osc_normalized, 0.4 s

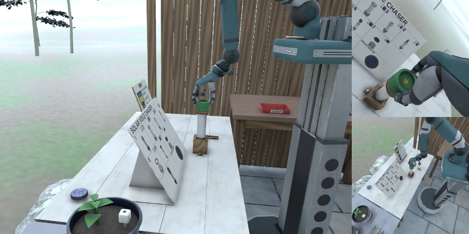R 456 -37 248, 0 0 -100, 99 -13 0, 38, tips 18 11 125, 13 84 125, 6 44 70. Base. Camera 674 1133 561, -8 -95 -31, -100 8 1

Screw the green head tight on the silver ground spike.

[0.000, 0.000, 0.000, 0.000, 0.000, 0.000, 0.39, -0.172, 0.057, -0.005, 0.175, -0.063, 0.000, 0.000, 0.000, 0.000, 0.000, 0.000, 0.000]
